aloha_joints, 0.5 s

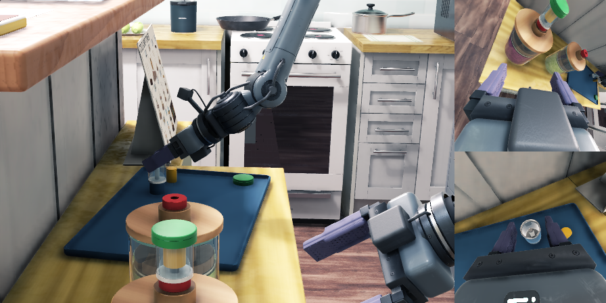R joints 37 51 -106 68 32 -31 -82, 507 -461 79, 80 -21 -56, -25 -97 0, 59. L joints -60 40 -11 121 15 -4 52, 234 281 183, 79 -22 -57, 5 -91 41, 94. Torso joints 651. Base. Camera 320 908 516, 3 -96 -29, -100 -3 1
[-1.041, 0.701, -0.199, 2.109, 0.266, -0.065, 0.900, 1.00, 0.637, 0.895, -1.844, 1.194, 0.559, -0.535, -1.426, 0.63, 0.651, 0.000, 0.000, 0.000]

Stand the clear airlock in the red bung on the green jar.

[-1.041, 0.701, -0.199, 2.108, 0.266, -0.064, 0.900, 1.00, 0.635, 0.883, -1.840, 1.175, 0.542, -0.530, -1.418, 0.36, 0.651, 0.000, 0.000, 0.000]
